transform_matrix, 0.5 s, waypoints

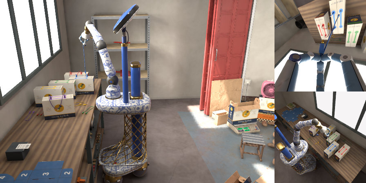R 367 -418 577, 36 -46 -81, 71 70 -8, 1, tips 0 -7 134, 7 6 134, -7 5 130. Base. Camera -35 2240 1039, -6 -93 -36, -100 7 -1
matrix: -0.610 0.707 0.357 0.367 0.546 0.702 -0.457 -0.418 -0.574 -0.084 -0.815 0.577; gripper: 0.001; thumb: 0.000 -0.007 0.134; index: 0.007 0.006 0.134; middle: -0.007 0.005 0.130
base: 0.000 0.000 0.000

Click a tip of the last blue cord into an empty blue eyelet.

matrix: -0.617 0.711 0.338 0.352 0.537 0.694 -0.480 -0.435 -0.576 -0.115 -0.810 0.575; gripper: 0.000; thumb: 0.000 -0.003 0.131; index: 0.001 0.001 0.130; middle: -0.008 0.005 0.130
